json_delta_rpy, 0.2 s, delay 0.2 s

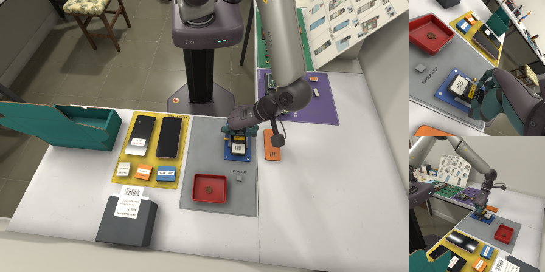R 538 107 37, -5 12 -99, -21 -97 -11, 19, tips 17 23 107, 17 69 108, 7 45 63, -10 42 56, -22 42 51. Base. Camera 827 -23 609, -46 2 -89, 7 100 -1

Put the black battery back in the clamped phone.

{"arm": {"position": {"x": 0.0, "y": 0.1, "z": -3.3}, "grip": 0.04}}
